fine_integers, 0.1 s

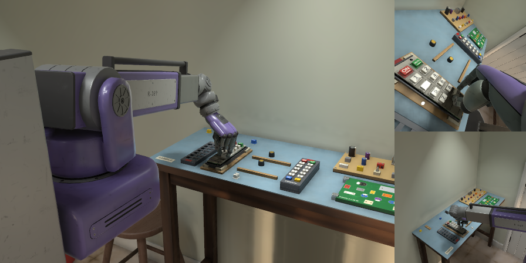R 643 46 45, -6 11 -99, 1 -99 -11, 0, tips 16 35 122, 16 64 122, 7 32 69, -8 29 65, -17 31 57. Base. Camera -411 -571 559, 78 53 -34, 55 -83 -3
64266,4567,4467,-30275,-185,932,0,1581,3512,12213,1650,6444,12248,702,3222,6945,-759,2880,6527,-1709,3105,5694,0,0,0

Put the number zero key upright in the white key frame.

64296,4585,4487,-30275,-184,930,41,1577,3311,12214,1645,6649,12247,694,3219,6995,-762,2883,6390,-1655,3066,5763,-3,10,-5
